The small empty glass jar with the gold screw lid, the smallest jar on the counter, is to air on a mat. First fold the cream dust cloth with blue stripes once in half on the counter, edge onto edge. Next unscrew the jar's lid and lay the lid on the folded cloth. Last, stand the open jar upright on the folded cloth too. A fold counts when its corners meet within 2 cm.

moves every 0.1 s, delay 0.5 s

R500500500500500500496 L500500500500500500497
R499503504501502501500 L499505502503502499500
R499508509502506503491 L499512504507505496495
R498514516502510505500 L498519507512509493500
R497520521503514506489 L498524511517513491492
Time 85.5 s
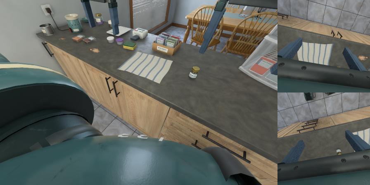C549 R548531296499600499418500557110e600496246 L468538355500600500418501557110e410493308

R496520522503515506500 L499522511517513492500
R496517519503513506500 L500516509514511495500
R498515517503511506500 L500512509512509496500e487539502
R499515516502511505500 L501510508512509496500e489530497
R497518520502513507488 L502512510514511497488e488508485
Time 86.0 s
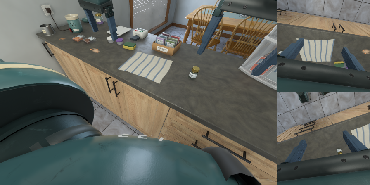C549 R547535301494600502425494566093e600498247 L468544357508599513424498565098e404499308

R495525527503518510500 L501515514519515498500e486488471
R495531533503522513486 L501520516520519501481
R494534536501523514500 L502525516515521506500
R494535537500523515486 L504529517509521513478
R494535536500523515500 L505533519502520519500
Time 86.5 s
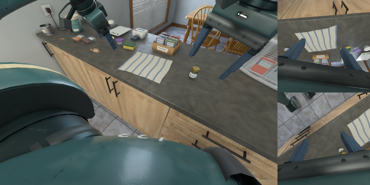C549 R546545312485598509444484581083e602503250 L469553362523590536439485578090e394522307

R495533533500522515485e499524510 L506534519498518522481
R495531530499520515500e498523509 L504532517495515523500
R494529528498518515486 L501530516494512523486e536565539
R494530528497518516500 L501529516493512524500e541545533
R493533530497519517497 L502529517493514527500e545533530
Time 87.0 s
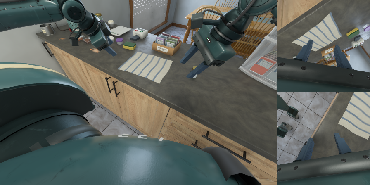C549 R543561328469593519482474595055e602515256 L470564370531582549470460586057e391521302

R493535529496519518500 L500530517493515529500
R492535527495517518500 L498529517494515530500
R493532522496514515500 L497525516496514528500
R494527516497510511500 L497522515498512524500
R495521509498506506500 L497517512498509519500
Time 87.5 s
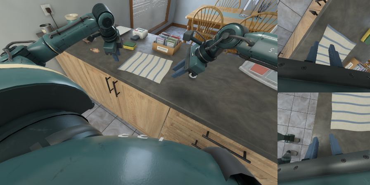C549 R539580346451581532530482593029e600530262 L472583381502594533518467593028e407551324

R496515505 L498512508499507514500
R498509502 L499506504500504508500
hold
R500500500
hold
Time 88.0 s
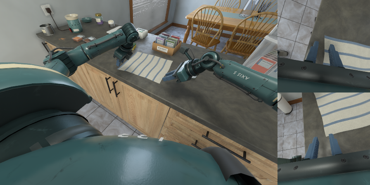C549 R535598358440570540556501583029e593548267 L472597390462588529552494585028e427560334

R499500501 L500501500
R496503503 L497505502
R491508506 L494511505
R487513510 L491516508
R485515511 L490518509500501500500
R487515509 L492517507
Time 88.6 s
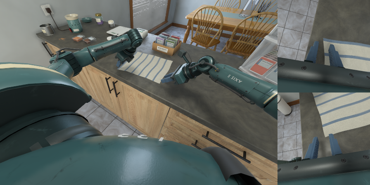C549 R534601359440570540557501582029e591551267 L471599391455584531556500583028e431561336

R492514506 L496515503
R497512503 L499512501
R500509501 L500509501
R500508500 L500507500
hold
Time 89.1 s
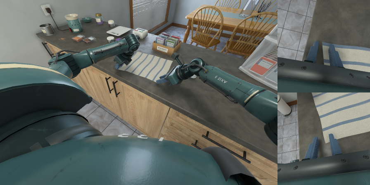C549 R528607363440570540557502582029e584554271 L467607395455584531557500582028e430563335

L500506501499500500500
hold
R500507500499500500490 L500506501499500500490
R501506501 L501505502
R502503503498500500483 L502503503498500500485
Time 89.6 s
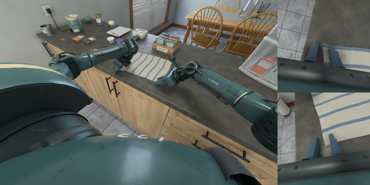C549 R527610365440569541557500582028e579557273 L467610396455584532557499582028e430564335

R502502503 L502503503
R502503503498499499495 L502503504499500500495
R503503504 L503503505499500500495
R503503504499500500500 L503503504
L502503503
hold
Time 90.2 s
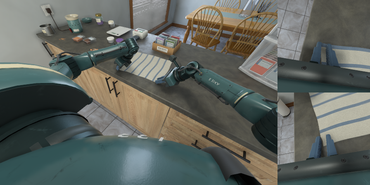C549 R527610366440568542558500582010e579557272 L467610396456584532557498582011e430564335

hold
R502498501
R501493500500500499515
R499493499501500498500
R496496496502500498528
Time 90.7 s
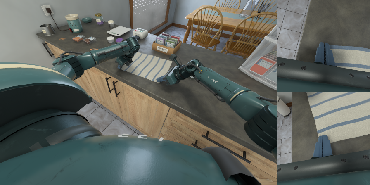C549 R528610368440569541557501582000e576557274 L469610398455584531556499583002e433564336

R494498495
R495500495
R497504497
R499507499
R500509500
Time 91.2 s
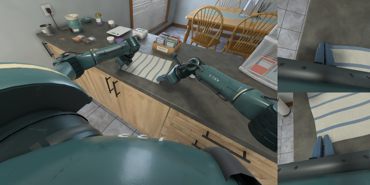C549 R528608367441570541557500582011e578556273 L469610398455584531556499583002e433564336

R500509501
hold
R500504500
hold
hold
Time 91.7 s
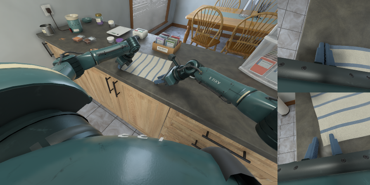C549 R526608365442569542557498582030e580556272 L469610398455584531556499583002e433564336

R501503501499500500493
R502503503499500500485
R502503504
R501503503499499500492
R502503503
R502503503500500499495
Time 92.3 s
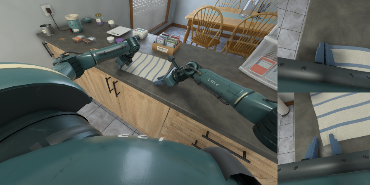C549 R526610365441569543557498582029e580557272 L469610398455584531557499582002e433564336

R503503504
R503503504
R502503502499500500500
hold
hold
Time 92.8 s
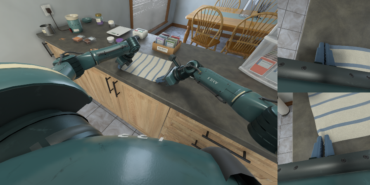C549 R527610367441569542557499582007e577557273 L469610398455584531556499583002e433564336

R499495498499501500500 L499497499500501500500
R496487495499502499500 L498490497499502500500
R491477489500503499500 L495480494499503500500
R487472482500504500500 L493474491500504500500
R484472476500504500500 L490472487500504500500
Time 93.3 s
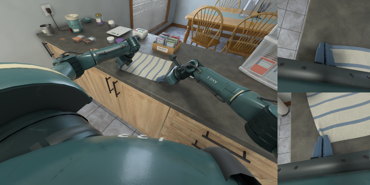C549 R528610368441569542557498582002e576557273 L469610398455584531557499582002e433564336

R481474473500505500500e520462493 L487473483500505500500
R478477470500505500500e513456495 L484474480500505500500e485493495
R477480468499505500500e505455496 L482477478500505500500e472483489
R478485469499505501500e498455496 L483483478500505500500
R479488472499504501500 L484486480500504500500
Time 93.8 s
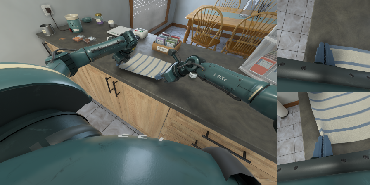C549 R524600362444570545561498579002e585550271 L466601395457584533561500579002e428561335

R483492477499503501500 L488491485500503500500
R490495485499503500500 L492494491
R500498498500503500500 L501497502500500501500
R509499512500504501500 L510499513
R518499523501505502500 L519500523500499501500
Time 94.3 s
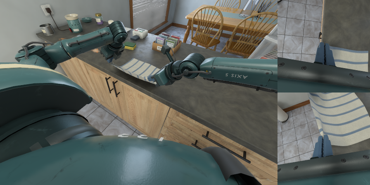C549 R514589347449570550568498573002e591526268 L458589385460584537568499574002e414553329

R523500529502507502500 L524500530501499502500
R525502531502508502500 L526502533502499502500
R525504532502508502500 L526505533502499502500
R524510530502507502500 L524510531502499501500
R521515526502506502500 L521515527502499501500
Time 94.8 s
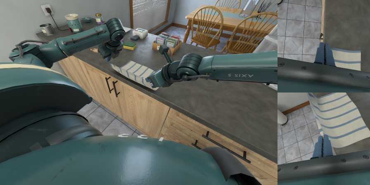C549 R512586344451569553573499568002e587516267 L458586384460583538569500572002e412551328

R515515519501505501500 L516516521
R510511513501503500500 L511513514501500501500
R505506506 L505507507
R502502502
hold
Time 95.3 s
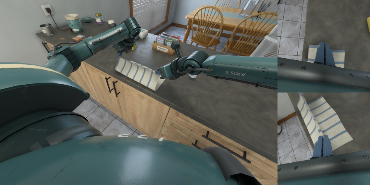C549 R525589360457566562581500558002e589526269 L471589401457581539568500574002e431557337

hold
R504505503500501501500 L504505503
R507509506500502502500 L509509506501500500500
R509512508500503502500 L511512509
R510513510501503501500 L510513511501499501500
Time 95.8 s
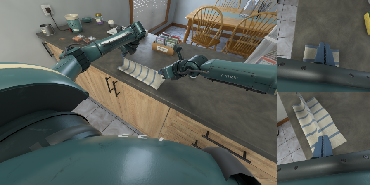C549 R528593365458565564584499555002e588533270 L475593407456580540567500574002e440559339

R509514511501503500500 L509514511
R509515511501503500500 L509515511
R509515511501503500500 L509515511
R509514511501503501500 L509515511501500500500
R508513509 L508514510
